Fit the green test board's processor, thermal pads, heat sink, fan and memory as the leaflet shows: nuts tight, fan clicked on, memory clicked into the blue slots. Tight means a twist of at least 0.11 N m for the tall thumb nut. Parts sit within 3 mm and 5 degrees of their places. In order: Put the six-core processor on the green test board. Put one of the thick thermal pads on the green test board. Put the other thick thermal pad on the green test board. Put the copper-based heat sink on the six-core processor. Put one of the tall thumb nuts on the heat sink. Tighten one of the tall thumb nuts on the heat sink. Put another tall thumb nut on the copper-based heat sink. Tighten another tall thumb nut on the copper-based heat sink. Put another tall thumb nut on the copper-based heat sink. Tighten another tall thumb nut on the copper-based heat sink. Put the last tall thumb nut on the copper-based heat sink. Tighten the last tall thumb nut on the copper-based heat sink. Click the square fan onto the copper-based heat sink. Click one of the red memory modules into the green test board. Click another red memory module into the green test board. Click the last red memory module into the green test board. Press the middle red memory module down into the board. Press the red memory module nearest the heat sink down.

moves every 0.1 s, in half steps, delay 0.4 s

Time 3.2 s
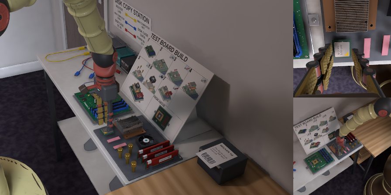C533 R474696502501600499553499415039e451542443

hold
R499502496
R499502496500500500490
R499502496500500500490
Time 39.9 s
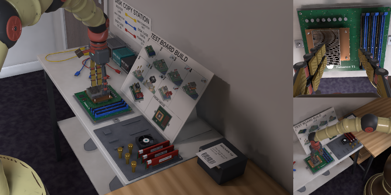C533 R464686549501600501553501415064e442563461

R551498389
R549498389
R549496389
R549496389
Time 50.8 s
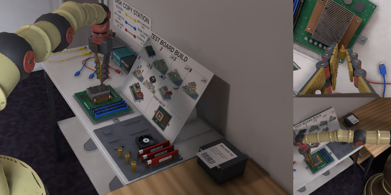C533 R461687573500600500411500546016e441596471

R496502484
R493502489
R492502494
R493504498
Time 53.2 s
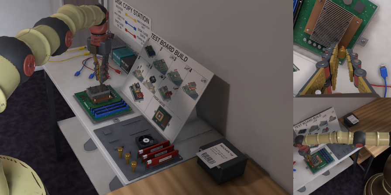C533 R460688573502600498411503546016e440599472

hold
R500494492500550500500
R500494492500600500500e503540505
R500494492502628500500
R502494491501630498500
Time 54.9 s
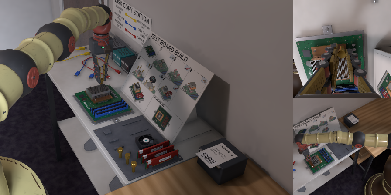C533 R461688573498600498594503535016e442601472

R500496490498632500500
R500496490500632500500
R500496490500630500500
R498496490498630500500
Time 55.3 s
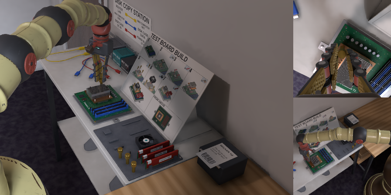C533 R460688573498600501586503449016e442590471

R498496490498632500500
R498496490498632500500
R498496490500630500500
R498496492500624500510
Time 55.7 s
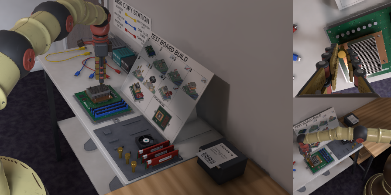C533 R460688573499600503514503401016e442587471

R498496492498586500507
R498496490498540500500
hold
hold
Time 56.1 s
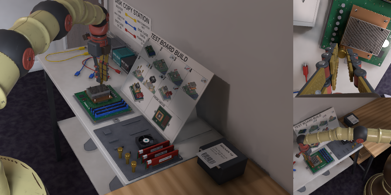C533 R460688573501600503431503428016e441587471

hold
R501496494500494500500
R501494496499454502500
R502494493497408505500
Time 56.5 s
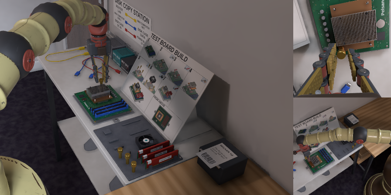C533 R460689573502600501409502459025e441588471

R502496491499378504500
R500496492500372502500
R498494492500370500500
R498494490500370500500
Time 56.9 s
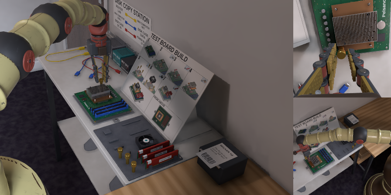C533 R460688573501600501414502450023e441590472

R498496490500370500500
R498494490502370500500
R498494490502370500500
R498492492500370502500
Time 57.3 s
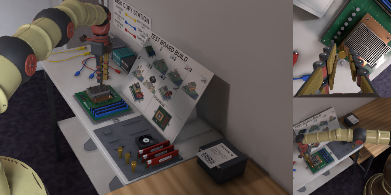C533 R461688573499600500482500402023e442593472

R498494492500370500500
R500498490500370500500
R498494490502370500500
R498494492502370500500
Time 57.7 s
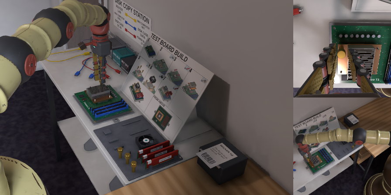C533 R460688573500600500566500425023e441592472

R498494492500370500500
R500494492500370500500
R500494492500372500500
R498494492502372501500
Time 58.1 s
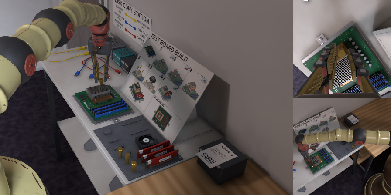C533 R461688573500600500600500505023e441592472

R498496490502370500500
R498494492502370500477
R499492494502370500500
R498494492500376500500
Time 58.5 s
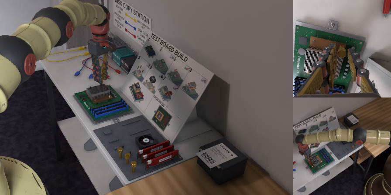C533 R461688573501600500559500581023e441592472

R498496492500416500500
R498494492500462500500
hold
hold
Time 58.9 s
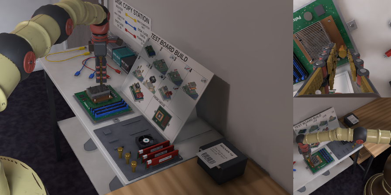C533 R460688573500600501473499596023e441590472

hold
hold
R500494490500550500500
R500496490500600500500
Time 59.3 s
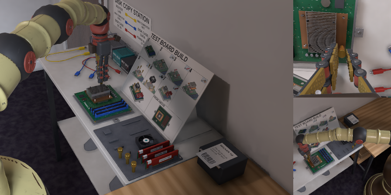C533 R460688573500600501439499579016e441590472

R500496492500628500500
R500496492498630500500
R500496492498630500500
R500496490500630500500
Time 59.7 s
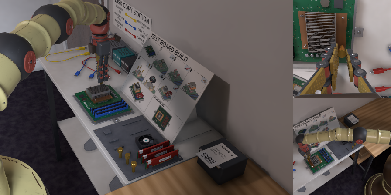C533 R460688573500600501447499585015e441590472

R500496490500630500500
R500496490500630500500
R498496492500628500500
R498496492500628500500
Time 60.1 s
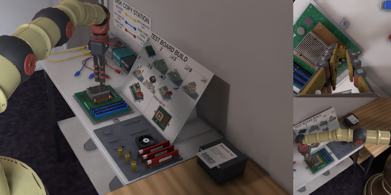C533 R460688573500600500532500595015e441592472

R498496492498628500500
R500494492500628500500
R500494492500628500500
R500494492500628498500
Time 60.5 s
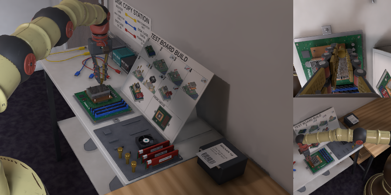C533 R460688573500600500594500535015e441592472

R500494492500628498500
R500494492500628498500
R500494492501628498500
R500494492500628498500
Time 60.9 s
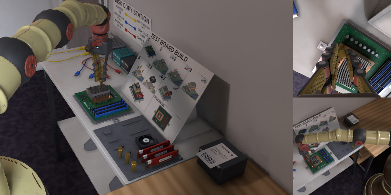C533 R460688573500600499586500450015e441593472

R500494492500628498500
R500494492500628500500
R500494492502628500500
R500494492501628498500
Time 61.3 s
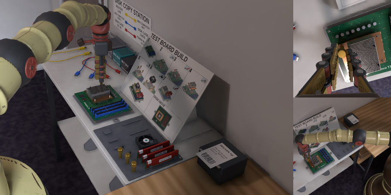C533 R460688573499600499516499401015e442594472

R500494492500628498500
R500494492500620498510
R500494492500580498507
hold
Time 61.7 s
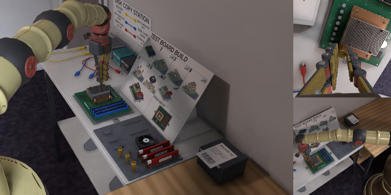C533 R460688573499600500434499425015e442593472

R500494492500506500500
hold
hold
R498496490500490498500
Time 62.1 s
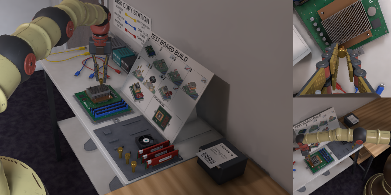C533 R460688573499600501400499493015e442592472

R498496490500450498500
R498494490502404500500
R498494492502376501500
R498492492500370502500
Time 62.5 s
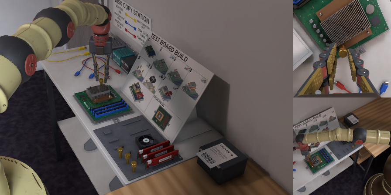C533 R461688573499600501400499496022e442592472

R498496492500370500500
R498496492502370500500
R498494490502370500500
R499494488500370500500
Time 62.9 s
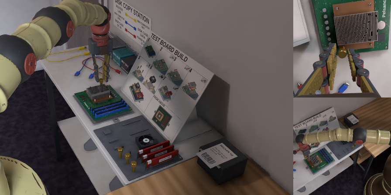C533 R460688573499600501417500445022e442591472

R500494490500370500500
R498494492500370502500
R498494490502370501500
R498496490502372500500
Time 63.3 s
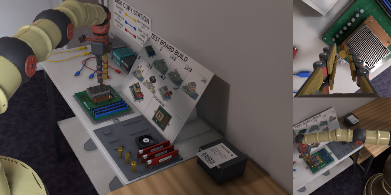C533 R460688573500600500491500400022e442593472

R500492490502372500500
R498494490500370500500
R498496490500370500500
R498496492502370500500
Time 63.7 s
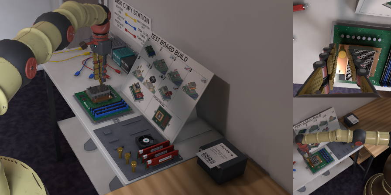C533 R460688573499600499573500431023e442594472

R498494492502370500500
R498492492502370500500
R498496490500370500500
R498496492500370500477
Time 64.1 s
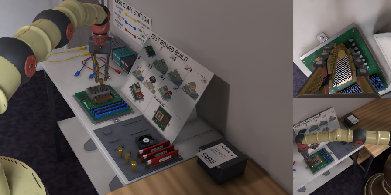C533 R461688573500600499599500514022e441593472

R500494492500370500500
R498494492502380500500
R498494490502420500500
R498494492
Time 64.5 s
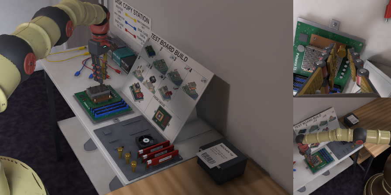C533 R460688573501600500551499586022e441591472

R499494494500494500500
hold
hold
hold
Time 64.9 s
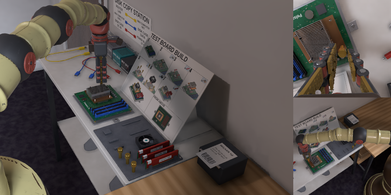C533 R460688573500600501476499597020e441590472

hold
R500496492500550500500
R500496492500600500500
R500496492500628500500
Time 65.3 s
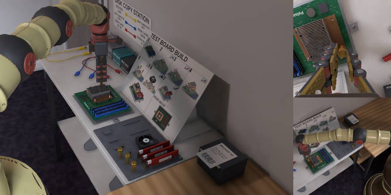C533 R460688573500600501473500596015e441591472

R500496490500628500500
R498496490500630500500
R498496490500630500500
R498496490498630500500
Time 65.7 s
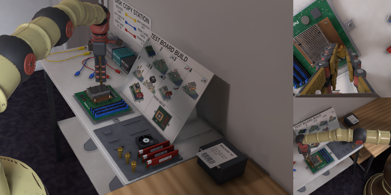C533 R460688573500600500505500600015e441592472

R498496492498630500500
R498496492500630500500
R498496490500630500500
R498496492500628500500
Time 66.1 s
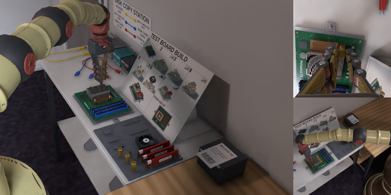C533 R460688573500600500581499559015e441591472

R498496492500628500500
R498496492500630498500
R498496492500630498500
R498496492500630500500
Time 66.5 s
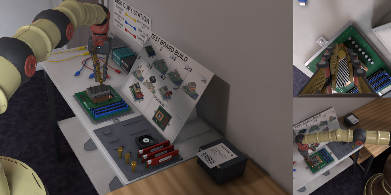C533 R460688573500600499596500473015e441594472

R498496492502630500500
R498496492501630498500
R498496492501630498500
R498496492500628498500
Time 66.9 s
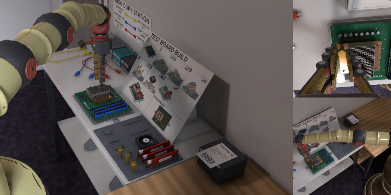C533 R460688573500600498540499408015e441596472

R500496492500628500500
R500496492500630500500
R500496492500622500510
R500496492500580500507
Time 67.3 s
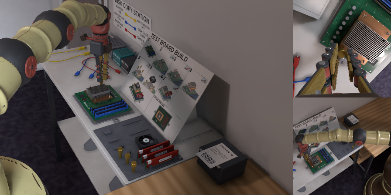C533 R460688573499600500453499412015e442594472

R500496492500534500500
hold
hold
hold
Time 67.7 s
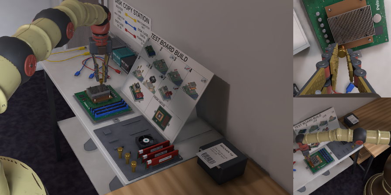C533 R460688573499600500402499480015e442592472

R496492493502490500500
R498494492502450500500
R498494490500404500500
R498496490500376500500
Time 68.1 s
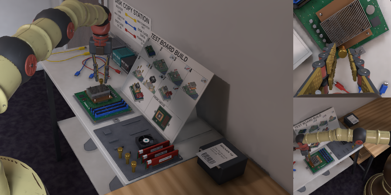C533 R461688573499600500400499495023e442592472

R498496492502370500500
R498494492502370500500
R500492490502370500500
R498494490500370500500
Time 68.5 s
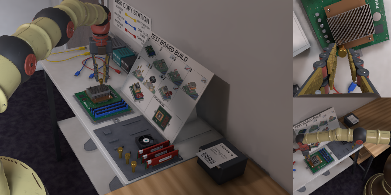C533 R460688573499600500407499463022e442592472

R498494492500372500500
R498498490500372500500
R498496490500370502500
R498494490500370502500
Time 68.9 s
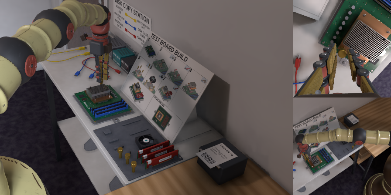C533 R460688573500600500471500404022e442593472

R500494490502370500500
R500494490502370500500
R498492490502370500500
R498496490500370500500
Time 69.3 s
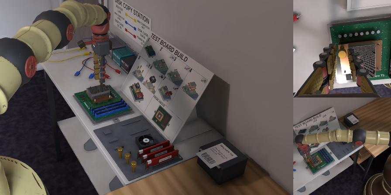C533 R460688574500600499556499417022e441594472

R498496492500370500500
R498496492500370500500
R498496490502370501500
R498494490502372501500
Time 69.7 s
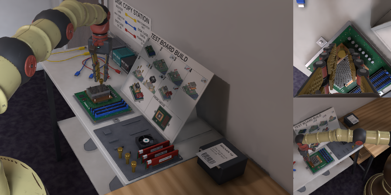C533 R460688573500600500600500492022e441593472

R500492492502372500500
R498494492500370500500
R498496492500370500477
R498496492502370500500
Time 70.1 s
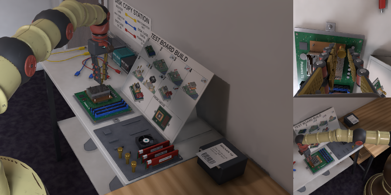C533 R460688573500600500568500573022e441593472

R500496492502378500500
R498492492502420500500
R498494492500466500500
hold
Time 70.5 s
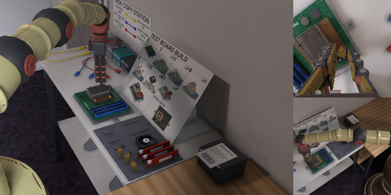C533 R460688573500600500486500599022e441593472

hold
hold
hold
hold
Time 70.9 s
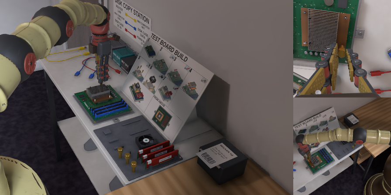C533 R460688573500600501433500575016e441591472

R498494490
R497492486
hold
hold
hold
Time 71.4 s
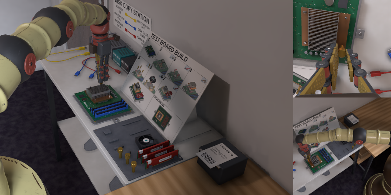C533 R460688573500600501433500575016e441592472

R497492486500550500500
R497492488498600500500
R497492488499628502500
R497492488499630502500
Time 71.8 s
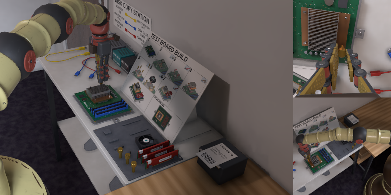C533 R460688573500600501433499575016e441589472

R497492488500632500500
R497492488498632500500
R497492488498632500500
R497492488498630500500
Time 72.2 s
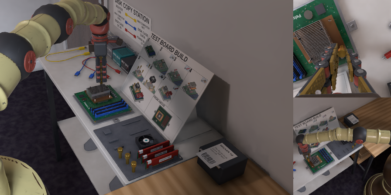C533 R460688573500600501492499600016e441589472

R497492488498630500500
R497492488498632500500
R498492490500632500500
R498492490500632500500
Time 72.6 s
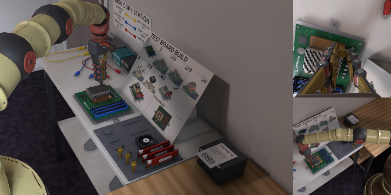C533 R460688573501600501573499568016e441590472

R498492490500630500500
R498492490500630500500
R500492490500630500500
R500492490500630500500
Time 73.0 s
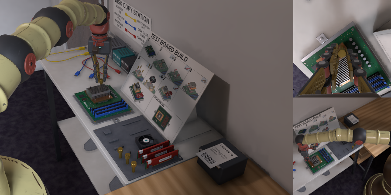C533 R460688573501600499599499485016e441592472

R500492490500630500500
R500492490500630498500
R499492488500630498500
R499494488500630500500
